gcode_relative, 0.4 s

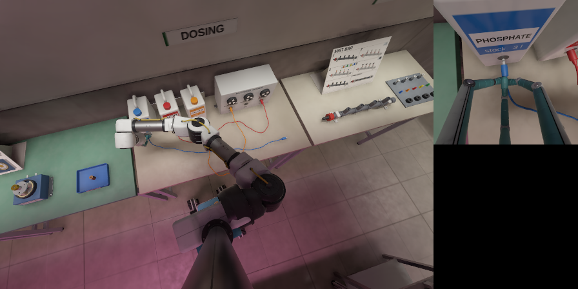R 615 197 53, 42 -18 -89, -68 -72 -17, 4, tips 0 -8 199, 0 4 199, 10 -9 184. Base. Camera 36 -23 1078, 33 -14 -93, -39 -92 0

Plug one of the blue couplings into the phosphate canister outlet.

G91 G1 X8.4 Y-0.8 Z0.3 A0.0 B0.0 C0.0 S0.6
